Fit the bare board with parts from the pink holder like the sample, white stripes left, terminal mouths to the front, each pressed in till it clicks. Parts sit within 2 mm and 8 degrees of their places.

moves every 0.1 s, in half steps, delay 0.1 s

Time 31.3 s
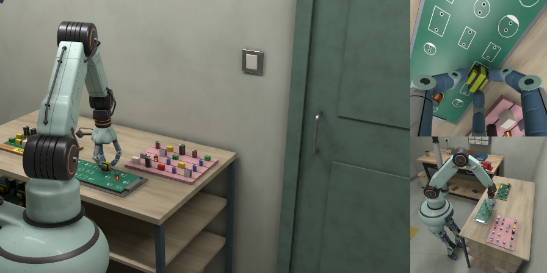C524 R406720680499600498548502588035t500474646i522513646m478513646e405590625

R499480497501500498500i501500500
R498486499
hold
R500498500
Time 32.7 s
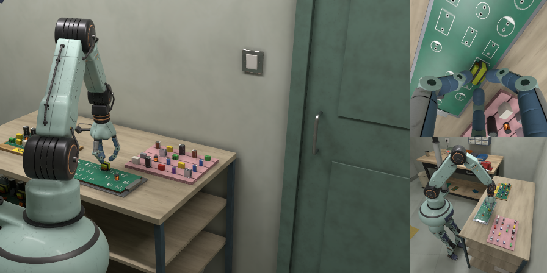C524 R406716679500600499548500588023t500482646i517510646m483510646e404587622

Rt500504500i496498500m504498500
Rt500504500i496498500m504498500
Rt500504500i496498500m504498500
Rt500504500i496498500m504498500
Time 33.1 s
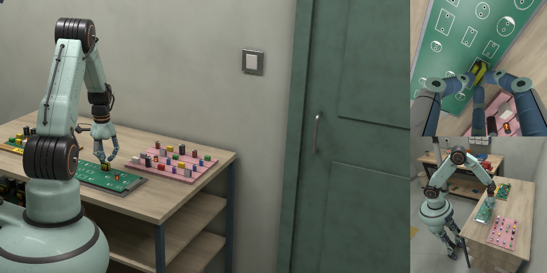C524 R406716679500600499548500588014t500487646i513508646m487508646e404587622

Rt500504500i496498500m504498500
Rt500504500i496498500m504497500
Rt500504500i496498500m504497500
Rt500504500i496497500m504497500
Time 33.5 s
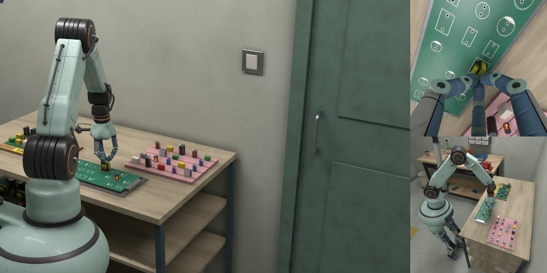C524 R406716679500600499548500588003t500492646i509505647m492505647e404587622

R500502500i496497500m504497500
R500506500t500502499i497498498m504498498
R500514500t500505498i494496497m506496497
R500520500m506496496
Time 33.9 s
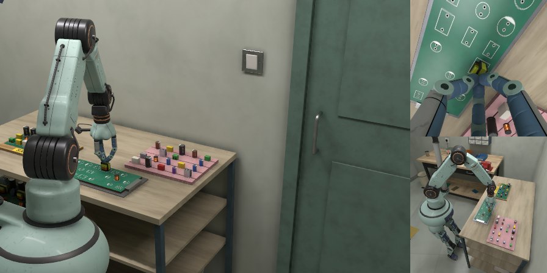C524 R406716679500600499548500588000t500493647i507504648m493504648e404587622

R500526500i494497497
R499534497
R499538497
Rt500515492i484492490m517491490
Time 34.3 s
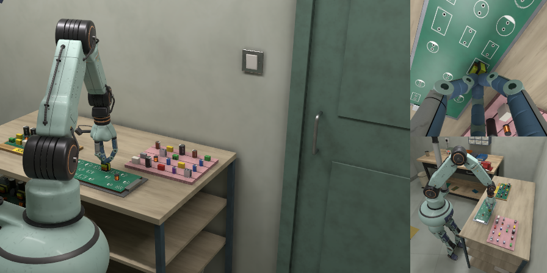C524 R406717679500600501548499588000t500493647i507503646m493503646e404588623

R499530497t500523485i473485479m528485479
R499518497t500528481i468482473m533482473
R498506499
R498494499
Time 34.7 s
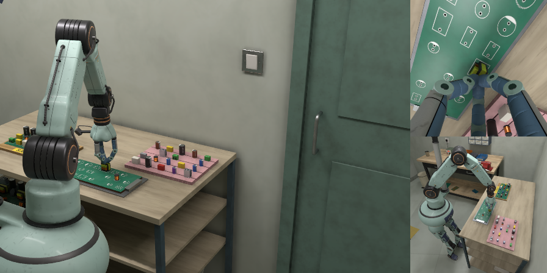C524 R406718679500600500548500588000t500494647i505503645m495503645e404588623

R500484500i470483473
R500478500m531482472
R500484500
R500492500
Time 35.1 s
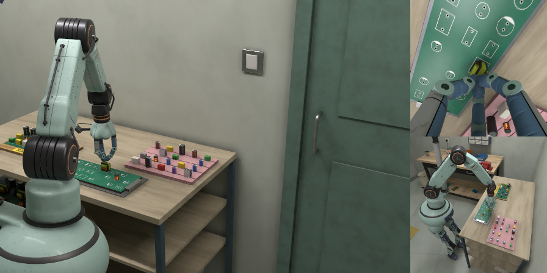C524 R406715679500600500548500588000t500494647i505503646m495503646e404586621

R500498500
hold
hold
R506490499500498500500t500522484i474485477m527485476
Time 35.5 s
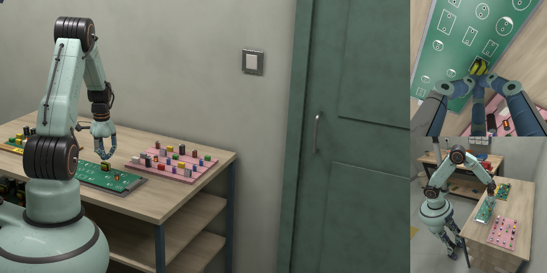C524 R406714679500600500548500588000t500494647i505503646m495503646e404586621

R514478500500490500500t500508492i488493489m513494489
R539472502500470500500t500491499i506504499m494505499
R565474503500446500500t500485500i513509501m487509501
R587484503500426500500m487508502
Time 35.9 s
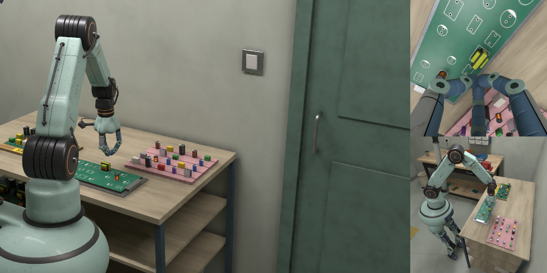C524 R414708679500600500527500596008t500487645i509506645m491506645e408584618

R596492504500414500500i509505502m491505502
R599496503498410499500
R600498504499408497500
R600502504501408498500t500501500
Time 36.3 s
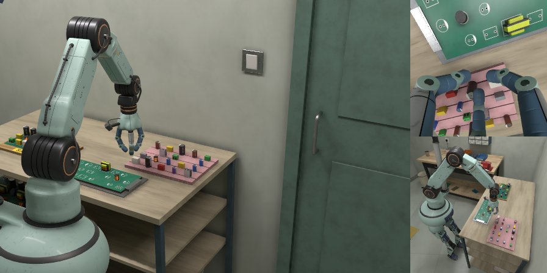C524 R433707680499600499470500595026t500479646i518511646m482511647e415585618

R599508503498410499500
R590514502498418499500i499500500m500499500
R575520502500432500500i499499500m501499500
R549524502501458498500
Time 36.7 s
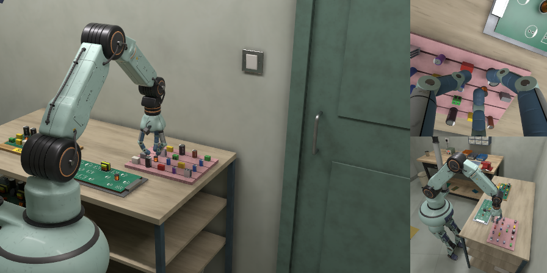C524 R454709681499600499419500559026t500480646i518511647m482511647e425590620

R526524500501480498500
R509516501
hold
R500500500
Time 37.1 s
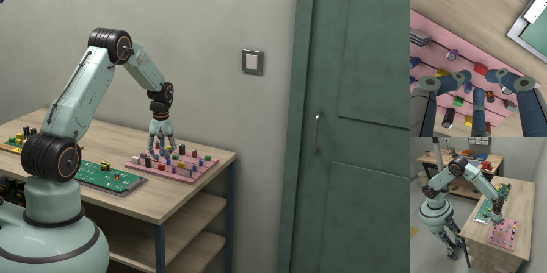C524 R459713681499600499411500547024t500480646i517510646m483510647e429594621

hold
R500502500
R498512499
R498524499
R500532500
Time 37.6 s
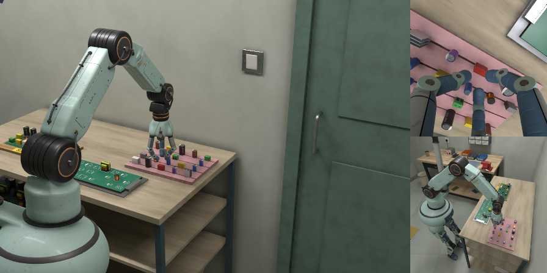C524 R459715681500600499412500547024t500480646i517510646m483510647e429595622

R500534500501498498500
R500532500
R500528500500500500500
R500520500
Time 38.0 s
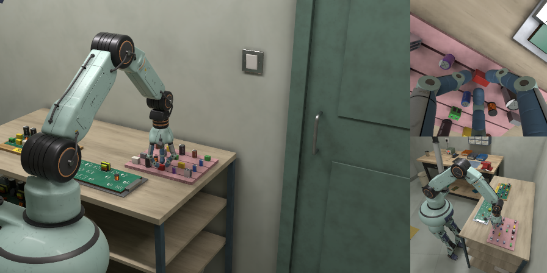C524 R459722681500600500411500546024t500480646i517510646m483510647e430598624

R500512500
hold
hold
R500500500t500504501i496498500m504497500
hold
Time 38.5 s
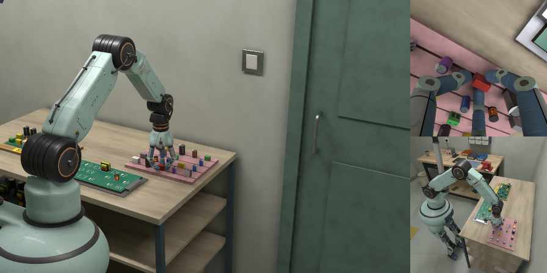C524 R459724681500600500411500546024t500480646i517510646m483510647e431600625

Rt500504500i496498500m505497500
Rt500506500i496497500m505498500
Ri496497500m505498500
Rt500501499i498499499m502499499
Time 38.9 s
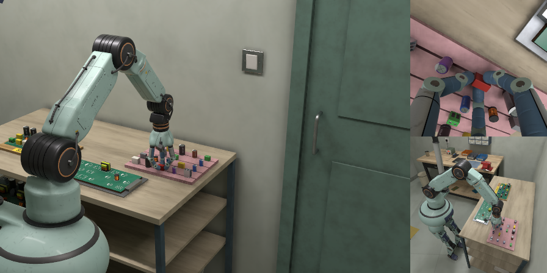C524 R459724681500600500411500546014t500485647i514508647m487507647e431600625

Rt500503497i494497496m506496496
Rt500507496i489495494m510494494
R500498500t500509496i488494494m512493493
R500486500
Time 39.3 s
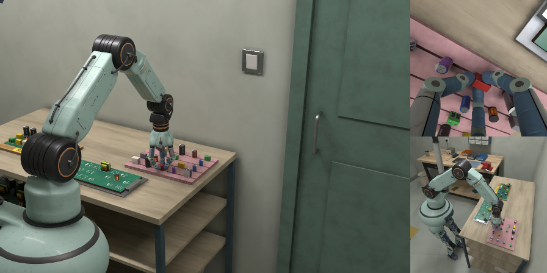C524 R459724681500600500411500546012t500486646i513507646m488506647e431600625

R500470500
R498450499
R492434497m512494494
R457442496
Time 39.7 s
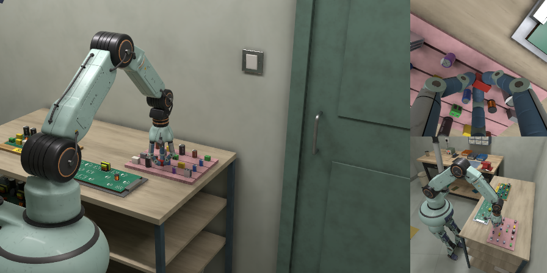C524 R459716681500600500411500546012t500486646i512507646m488506647e429594621

R419462492
R398480490
R392490489499502502500
R394496490
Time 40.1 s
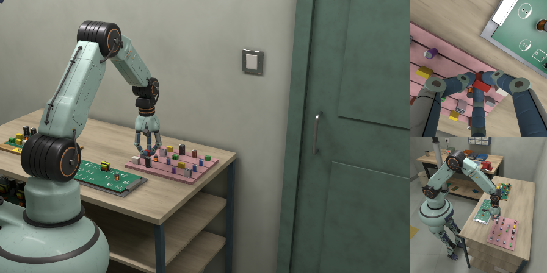C524 R441708679500600500411501546012t500486646i512507646m488506647e418586618

R391498490
R391500490
R392502489
R392506489501502503500
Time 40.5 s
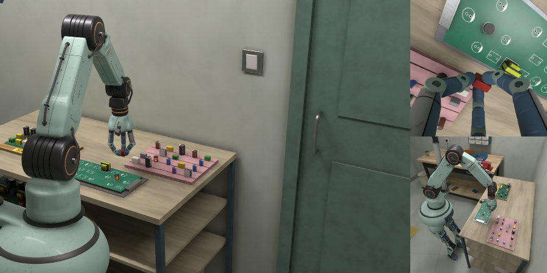C524 R417708677500600499412501547012t500486646i512507646m488506647e407582616

R396510491
R412520492
R431528492
R462530496
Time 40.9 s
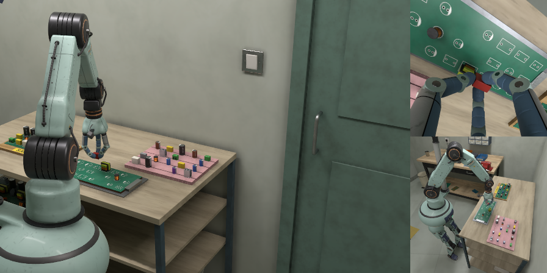C524 R396711674500600500412500548012t500486646i512507646m488506647e399583618

R488528499
R500518500
hold
R500500500
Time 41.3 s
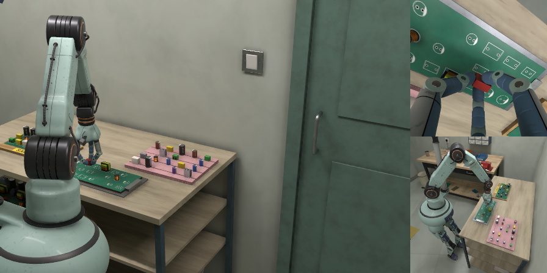C524 R393716674499600500412500548012t500486646i512507646m488506647e398585620

hold
R500502500
R502510501501500498500
R500520500503498495500
R500522500
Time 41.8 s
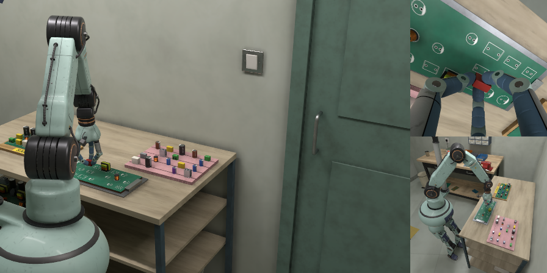C524 R393718674500600500412500548012t500486646i512507646m488506647e398586621

R499520502
R499514502t500507497i488495494m512495494
R500508500
R500506500
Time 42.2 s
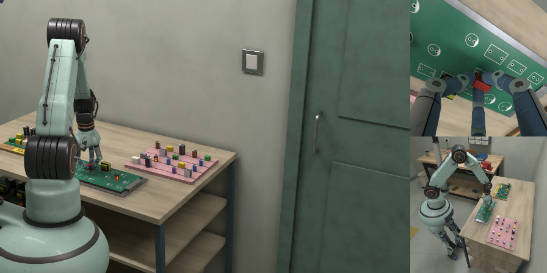C524 R393721674501600501412501547012t500486646i512507646m488506647e397587623

R500506500
R500504500
R500506500
hold
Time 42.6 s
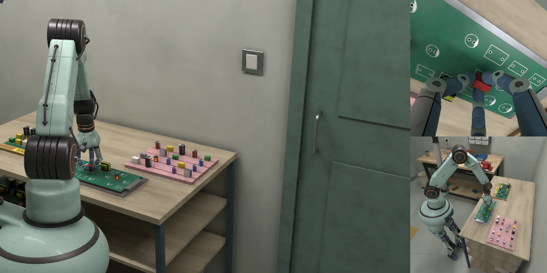C524 R393722674501600501412501547012t500486646i512507646m488506647e397588623

hold
R500506500t500509495i485494491m515493491
R500510500t500517491i476488484m524488483
R500516500t500523486i470484476m531484475
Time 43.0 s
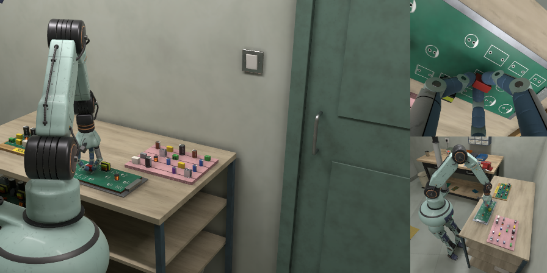C524 R393723674501600501412500547010t500487646i512507646m489506646e397588624

R500520500i470484476
R500524500t500522486i470485477
R500528500t500523485i471484477m530484476
Ri471484478
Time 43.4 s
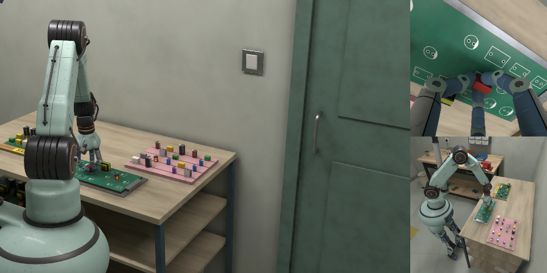C524 R393725674501600502412500547009t500488645i511506645m489505645e397589625

R500518500
R500510500
R500502500
R500500500
R500498500
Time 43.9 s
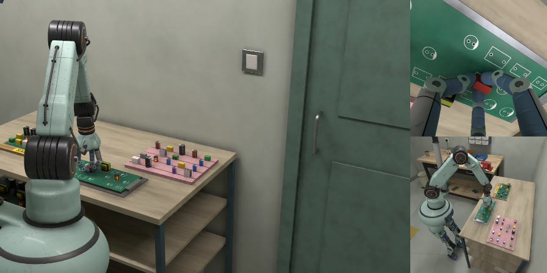C524 R393724674501600501412500547009t500488645i512506645m489505645e397589624

hold
R500498500
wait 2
Rt500512494i484491490m516491490
Rt500500499i499500500m501500500
Rt500498500i502501500m498501500
Rt500496500i503502500m497502500
hold
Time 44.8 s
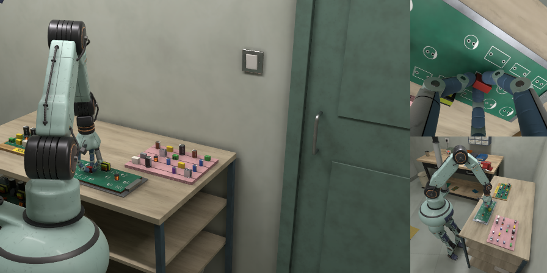C524 R393724674501600501412501547014t500485645i514507646m487507646e397589624

hold
Ri501501500m498501500
Rt500498500i502501500m497502500
R500494500t500497501i502502501
R500480500m498502501
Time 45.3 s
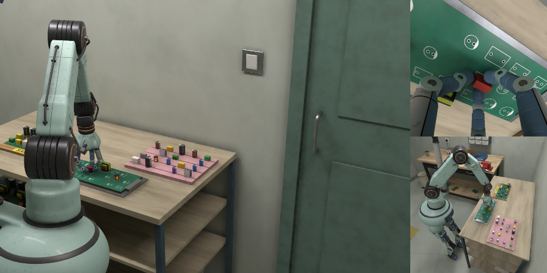C524 R393724674501600501412501547019t500483645i516508646m484508646e397589624

R500462500t500498501
R501442498
R523438498t500498500i502501500m499501500
R561448495
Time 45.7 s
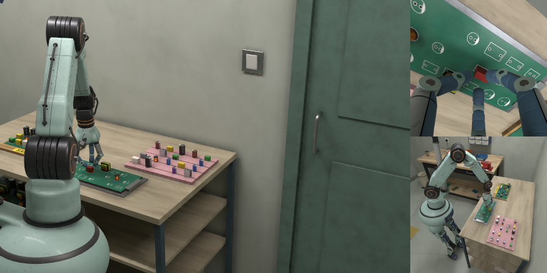C524 R394714674501600502412500547024t500480646i517510646m482510647e399582617

R591466493t500499500
R601482493
R604492492
R606496491498500499500
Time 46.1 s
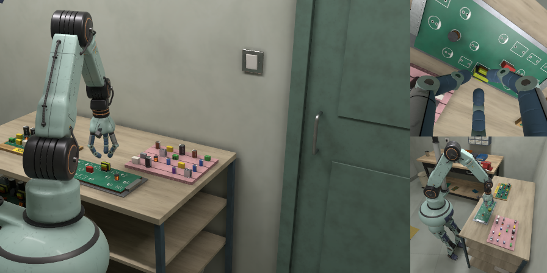C524 R413707673501600501412500547027t500479646i519511646m482511646e408580613

R606498491
R604500492498500499500
R604500492
R604500492
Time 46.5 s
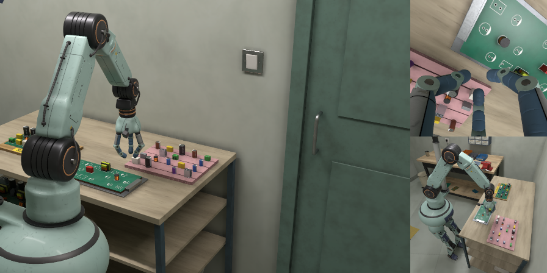C524 R436707671500600500412500547027t500479646i519511646m482511646e418582613

R605500493498500499500
R606502491
R604502492
R604504492
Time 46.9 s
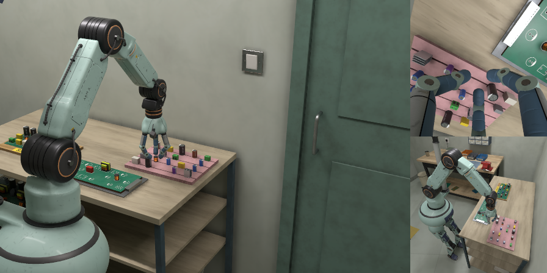C524 R457707670500600500412500547027t500479646i519511646m482511646e426585613

R595506494500500500500
R584508493
R564512494
R540514498
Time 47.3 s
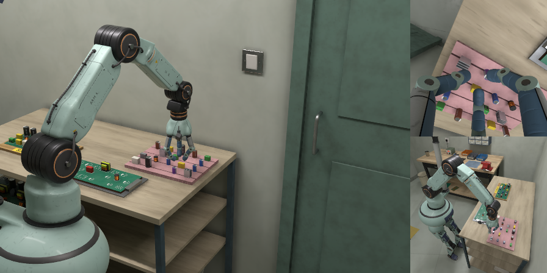C524 R478708668499600500412500547027t500479646i519511646m482511646e437591613

R520512499
R507506500
hold
hold
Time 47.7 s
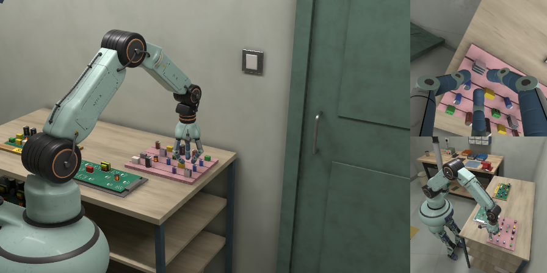C524 R484711668500600500412500547027t500479646i519511646m482511646e440594614

R500512500
R500526500500498500500
R500534500
R500534500
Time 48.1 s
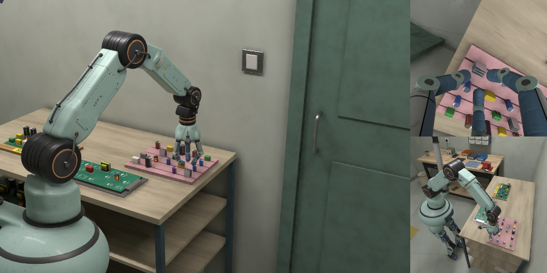C524 R484715668500600500411500546027t500479646i519511646m482511646e441597616

R500532500
R500528500
R500520500
R500512500
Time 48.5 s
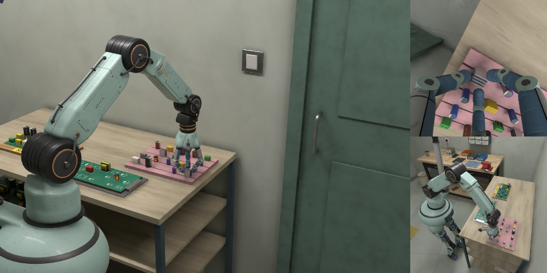C524 R484720668500600500411500546027t500479646i519511646m482511646e443599617

R500506500
hold
hold
Rt500504500i496498500m504498500
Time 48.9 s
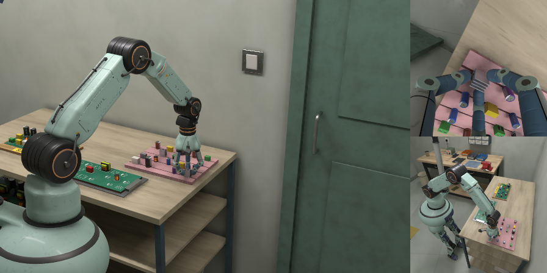C524 R484722668500600500411500546027t500479646i519511646m482511646e443600618

hold
Rt500504500i496498500m504498500
Rt500504500i496498500m504497500
Rt500504500i496498500m504497500
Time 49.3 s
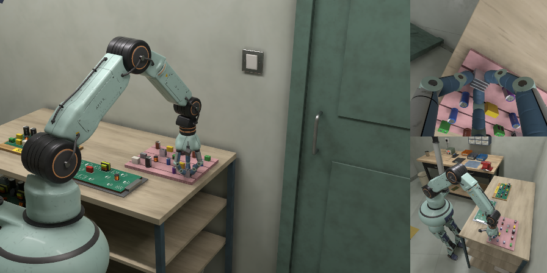C524 R484722668500600500411500546019t500483647i515509647m485509647e443600618

Rt500501500i498499499m502499499
Rt500504498i494496496m506497496
Rt500507496i490494494m510495494
R500498500t500508496i489494494m511494494
R500486500m510495495
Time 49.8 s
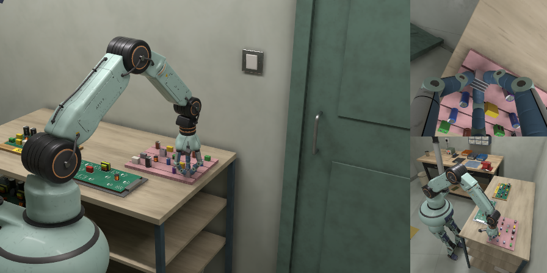C524 R484722668500600500411500546016t500485646i514508646m486507646e443600618

R500470500
R498448499
R490432501
R455442503
